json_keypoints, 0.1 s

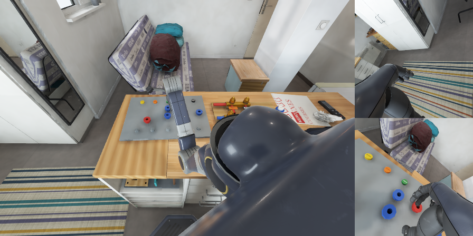R 513 -431 1032, 0 0 -100, 72 -70 0, 50, tips 15 14 124, 24 80 126, 6 80 125, -10 41 66, -21 39 60. L 422 330 1065, 0 0 -100, -100 0 0, 96, tips 15 12 123, 21 -106 124, 4 -106 125, -13 -107 122, -28 -104 102. Base. Head -45 48. Camera 89 -55 1549, 47 -47 -74, -71 -71 0
{"right": {"points": [513.2, -430.9, 1152.2, 487.7, -406.8, 1032.2, 538.1, -455.9, 1032.3], "thumb": [15.1, 14.1, 124.4], "index": [23.7, 79.6, 125.6], "middle": [6.0, 79.5, 125.0], "ring": [-10.0, 40.5, 66.2], "little": [-21.5, 39.2, 59.6]}, "left": {"points": [422.1, 330.1, 1184.9, 363.9, 329.9, 1065.0, 479.9, 329.9, 1064.7], "thumb": [15.0, 12.0, 123.1], "index": [21.1, -105.7, 124.2], "middle": [4.0, -106.2, 125.3], "ring": [-12.5, -106.9, 121.5], "little": [-28.2, -104.4, 102.2]}, "base": [0.0, 0.0, 0.000], "head": [-0.784, 0.837]}

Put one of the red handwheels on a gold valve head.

{"right": {"points": [533.0, -403.2, 1146.1, 504.2, -383.0, 1026.1, 561.7, -423.8, 1026.1], "thumb": [15.3, 14.2, 124.4], "index": [23.7, 79.8, 125.6], "middle": [6.0, 79.6, 124.9], "ring": [-10.2, 40.6, 65.5], "little": [-21.3, 39.2, 59.6]}, "left": {"points": [422.1, 329.6, 1184.9, 363.9, 329.7, 1065.0, 479.9, 329.7, 1064.8]}, "base": [0.0, 0.2, 0.000]}
